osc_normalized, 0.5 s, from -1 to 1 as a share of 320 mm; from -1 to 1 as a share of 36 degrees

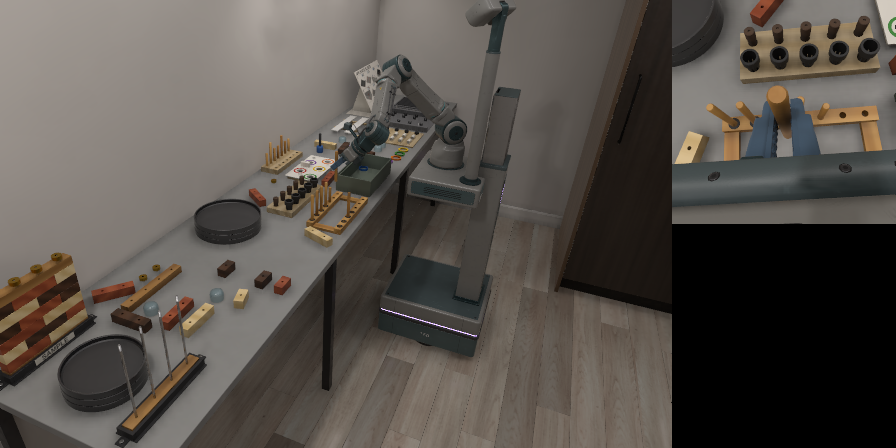R 394 495 219, 71 -1 -70, -1 -100 0, 11. Base. Camera -290 2146 980, 33 -80 -50, -92 -39 3

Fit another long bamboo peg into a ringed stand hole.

[-0.183, 0.179, -0.190, 0.000, 0.000, 0.000, 1.00, 0.000, 0.000, 0.000]
